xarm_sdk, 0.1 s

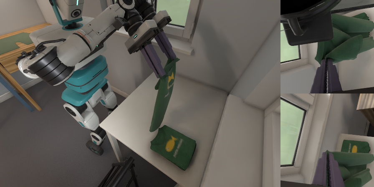R 567 -79 1221, 68 -26 -68, -71 0 -71, 5. L 567 52 1221, 69 -17 -70, -71 1 -71, 4. Base. Camera 681 -447 1507, -33 61 -72, 89 46 -1
right.set_servo_cartesian([566.7, -79.1, 1221.4, -134.0, -10.4, -100.8])
right.set_gripper_position(31)
left.set_servo_cartesian([566.8, 52.5, 1221.2, -134.7, -6.7, -97.3])
left.set_gripper_position(25)
base.move(0.0, 0.0, 0.0)

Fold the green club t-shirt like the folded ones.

right.set_servo_cartesian([566.8, -78.1, 1221.4, -134.1, -10.5, -101.0])
right.set_gripper_position(0)
left.set_servo_cartesian([566.4, 53.1, 1221.5, -134.6, -6.7, -97.4])
left.set_gripper_position(0)
base.move(0.0, 0.0, -4.4)
